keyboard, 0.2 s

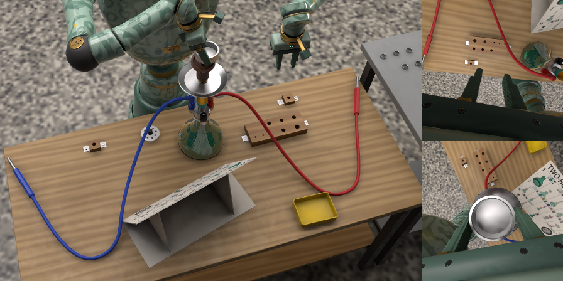R 21 1226 1116, 34 94 3, 10 -1 -99, 71. L 273 1307 1144, 1 100 1, -98 1 -18, 36. Base. Camera 1719, 3 84 55, 100 -3 0

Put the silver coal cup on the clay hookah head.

R> a7 f4 s1 l1 x4
